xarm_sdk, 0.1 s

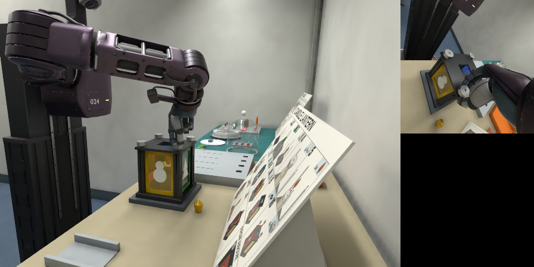R 463 -152 136, 2 6 -100, -56 83 4, 27, tips 13 19 104, 20 59 105, 5 59 106, -8 34 55, -18 33 50. Base. Camera 691 -719 287, -28 94 -20, 96 29 2
arm.set_servo_cartesian([463.5, -151.9, 135.7, 177.8, 2.9, -146.0])
arm.set_gripper_position(287)
arm.move_thumb(12.5, 19.4, 104.4)
arm.move_index(20.3, 59.2, 105.2)
arm.move_middle(5.3, 59.2, 105.5)
arm.move_ring(-8.1, 33.8, 55.4)
arm.move_little(-17.9, 32.6, 49.9)
base.move(0.0, 0.0, 0.0)

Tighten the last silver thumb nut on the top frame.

arm.set_servo_cartesian([462.5, -153.5, 135.7, 178.2, 2.7, -145.9])
arm.set_gripper_position(282)
arm.move_thumb(12.7, 19.4, 104.4)
arm.move_index(20.3, 59.0, 105.2)
arm.move_ring(-8.1, 33.8, 55.5)
arm.move_little(-17.3, 32.4, 49.4)
